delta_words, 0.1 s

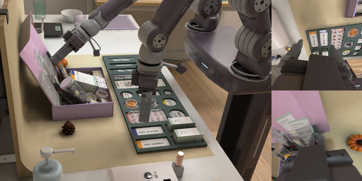R -252 578 1115, -67 61 -42, -29 29 91, 11. L 75 546 796, 1 100 -1, 7 1 100, 94. Base. Camera 674, 5 52 85, 100 -9 0

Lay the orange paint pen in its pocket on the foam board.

R left 8 up 15 away 2 tipaway 0 close 1 L right 0 B500500500
